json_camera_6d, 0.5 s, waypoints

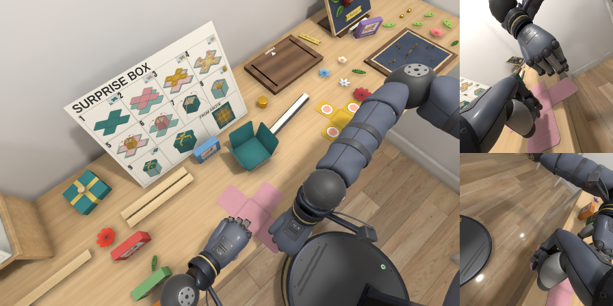R 161 218 568, 22 33 92, -63 77 -12, 0, tips 21 44 80, 17 48 124, 6 44 75, -10 40 66, -22 39 59. L 43 211 585, 34 8 94, -57 81 14, 0, tips 21 -44 81, 17 -48 125, 6 -43 75, -10 -40 66, -23 -39 60. Base. Camera 653, -6 -41 -91
{"right": {"position": [0.161, 0.218, 0.568], "rotation": [0.745, 0.551, -0.377, -0.628, 0.769, -0.119], "gripper": 0.000, "thumb": [0.021, 0.044, 0.080], "index": [0.017, 0.048, 0.124], "middle": [0.006, 0.044, 0.075], "ring": [-0.010, 0.040, 0.066], "little": [-0.022, 0.039, 0.059]}, "left": {"position": [0.043, 0.211, 0.585], "rotation": [0.744, 0.586, -0.321, -0.574, 0.806, 0.141], "gripper": 0.000, "thumb": [0.021, -0.044, 0.081], "index": [0.017, -0.048, 0.125], "middle": [0.006, -0.043, 0.075], "ring": [-0.010, -0.040, 0.066], "little": [-0.023, -0.039, 0.060]}, "base": [0.000, 0.000, 0.000]}

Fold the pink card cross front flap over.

{"right": {"position": [0.169, 0.245, 0.552], "rotation": [0.721, 0.568, -0.397, -0.628, 0.778, -0.027], "gripper": 0.000, "thumb": [0.021, 0.045, 0.080], "index": [0.017, 0.048, 0.125], "middle": [0.006, 0.043, 0.075], "ring": [-0.010, 0.040, 0.066], "little": [-0.022, 0.039, 0.059]}, "left": {"position": [0.043, 0.212, 0.586], "rotation": [0.733, 0.602, -0.318, -0.559, 0.799, 0.223], "gripper": 0.000, "thumb": [0.021, -0.045, 0.081], "index": [0.017, -0.049, 0.125], "middle": [0.006, -0.043, 0.074], "ring": [-0.010, -0.040, 0.066], "little": [-0.022, -0.038, 0.060]}, "base": [0.000, 0.000, 0.000]}
